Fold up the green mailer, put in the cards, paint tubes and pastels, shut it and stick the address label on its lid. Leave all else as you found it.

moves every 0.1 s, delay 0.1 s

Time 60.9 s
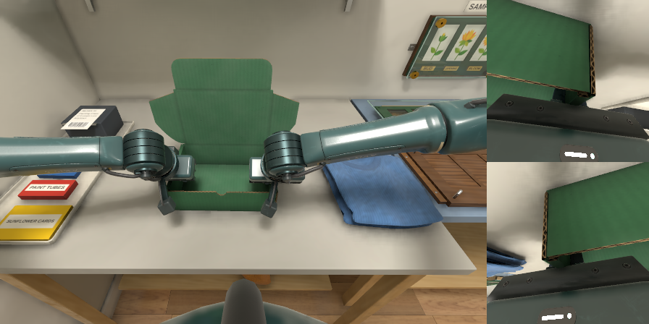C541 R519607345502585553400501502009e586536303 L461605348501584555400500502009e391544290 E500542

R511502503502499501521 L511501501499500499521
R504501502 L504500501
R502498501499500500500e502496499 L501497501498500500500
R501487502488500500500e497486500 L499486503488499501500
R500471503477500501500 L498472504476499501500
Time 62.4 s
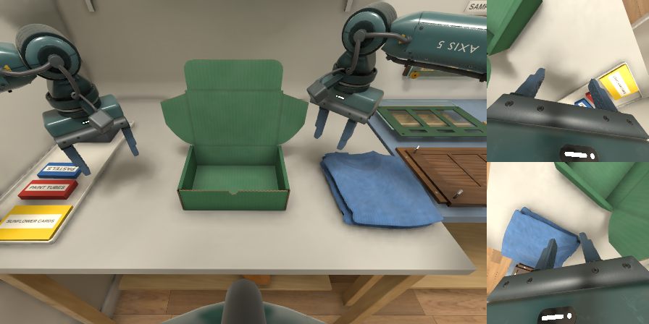C541 R549575345502600505431497573044e602522291 L428580333498600507423503437089e380532277 E500542

R538484509498534502500 L446508479498471499500
R538484509498534501500 L446511479498471499500
R539485510498534501500 L447516479498470499500
R536487510498531502500 L450522481498470499500
R522492506499519501500 L456532484498471499500
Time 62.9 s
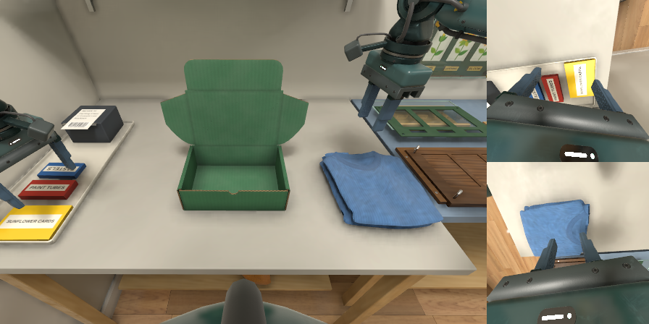C541 R570567350500600501490500599044e607519285 L398586322499600502469502405097e368537255 E500542

R506498501500506500500 L464537488498474499500
R500500500 L479525493499483499500
L493509498500494500500
hold
hold
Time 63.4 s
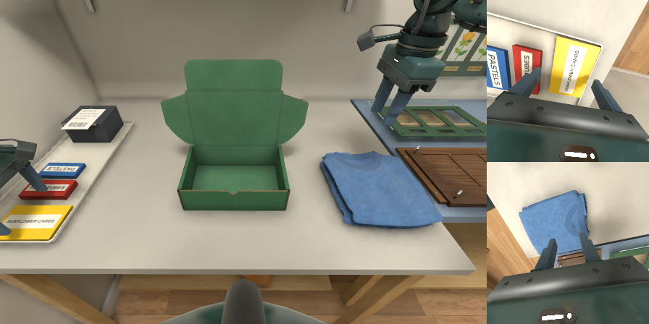C541 R574565351500600500501500600044e608519284 L386598318500600500500500400097e365541245 E500542

R499501500 L498510497500498500497
L497520494500497500500
L497521495500498500497
L499515498500499500497
L500507500
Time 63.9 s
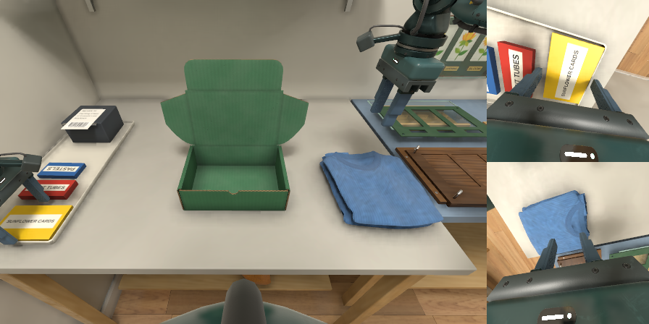C541 R574565351500600500500500600044e608519284 L385606316500600500504500400092e365542244 E500542

R500500500
L500501500
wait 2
L500500500
L500500500501500500497
hold
L500500501500500500497
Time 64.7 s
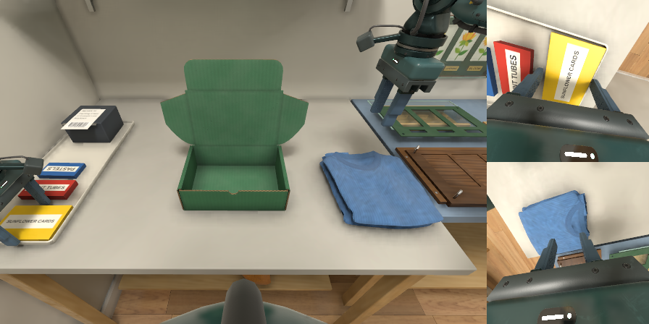C541 R574565351500600500500500600044e608519284 L385606316500600500504500400088e365542243 E500542

L500500501500500500497
hold
L500500500500500500497
hold
L500500500500500500497
hold
L500500504
L500500507
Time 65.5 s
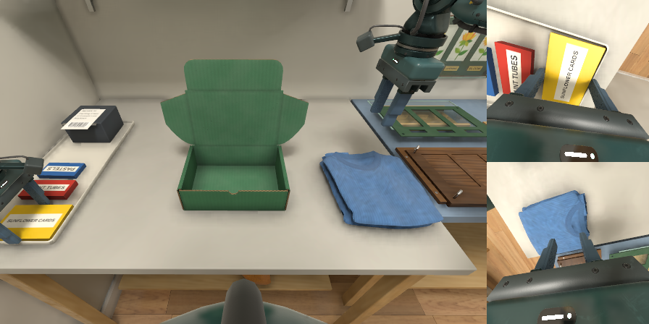C541 R574565351500600500500500600044e608519284 L385606316500600500504500400085e365542244 E500542

L500500505
L500501502
L499505500
L499509500
L499510500
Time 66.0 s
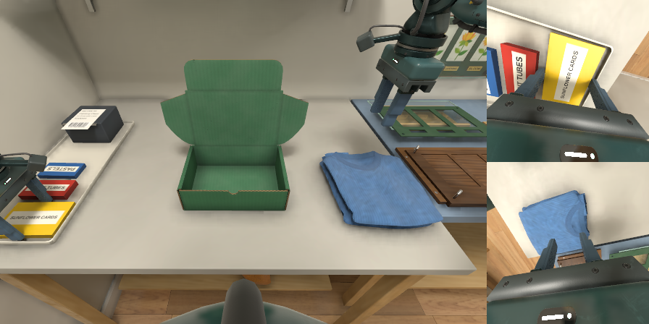C541 R573565351500600500500500600044e608519285 L384606318500600500504500400085e365542246 E500542

L499507500
L500493499
L502476499
L512461501500500500497
L524456502e503491509
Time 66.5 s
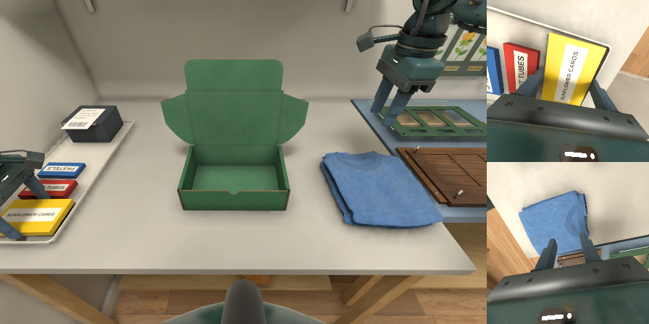C541 R574565351500600500500500600044e608519284 L386600318500600500504500400085e366541246 E500542

L536463506500501500500e505489518
L544471509e507489526
L549480511
L552485513
L553491513500501500500
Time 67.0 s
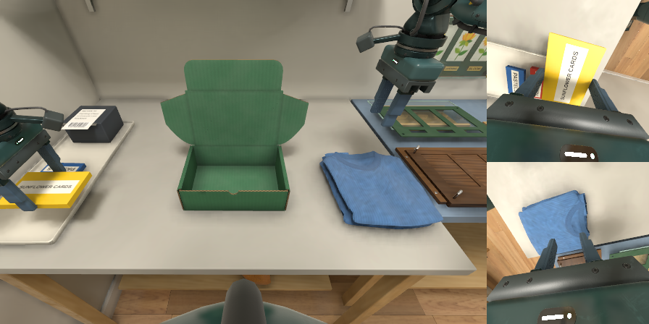C541 R574566351500600500500500600044e608519284 L408583322500600500503500400085e370536260 E500542

L553494513
L552496514
L553498514e526489538
L554500513500501500500
L553501513
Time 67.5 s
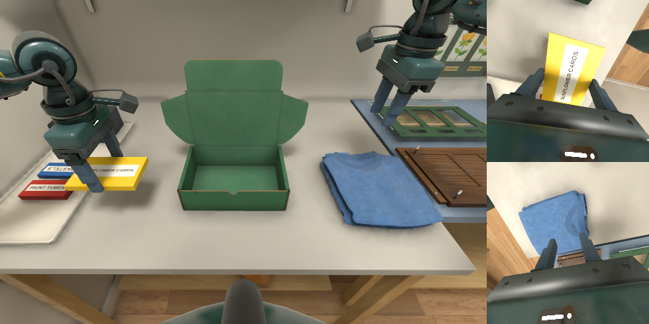C541 R574565351500600500500500600044e608519284 L437581329499600500502500400085e384531281 E500542

L553503513500501499500
L553503513
L554504513
L553506513
L553507512500501500500
